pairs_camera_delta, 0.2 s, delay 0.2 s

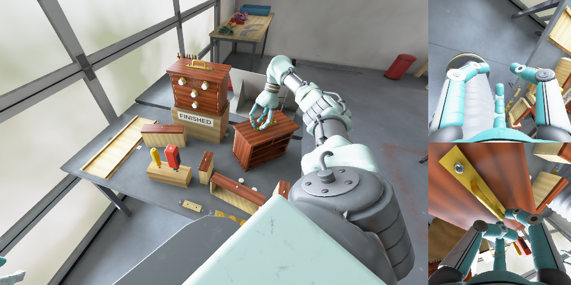R 202 -79 772, -20 87 46, -55 29 -79, 24, tips 0 24 114, 15 10 147, -15 9 147. L -451 285 364, -7 42 90, -55 -77 32, 43, tips 0 30 147, 26 -15 147, -26 -15 147. Base. Head -40 47. Camera 1511, 0 -68 -73

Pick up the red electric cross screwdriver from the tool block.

R: position x=+0 y=-3 z=-3 grip=+1 thumb thumb_x=+0 thumb_y=+0 thumb_z=+0 index index_x=+2 index_y=+0 index_z=+0 middle middle_x=-1 middle_y=+0 middle_z=+0 | L: position x=+0 y=+0 z=+0 rotation rx=+0.0 ry=+0.0 rz=+0.0 grip=-1 thumb thumb_x=+0 thumb_y=+0 thumb_z=+0 index index_x=+0 index_y=+0 index_z=+0 middle middle_x=+0 middle_y=+0 middle_z=+0 | base forward=+0 left=+0 turn_left=+0.0 | head pan=+0.1 tilt=+0.0
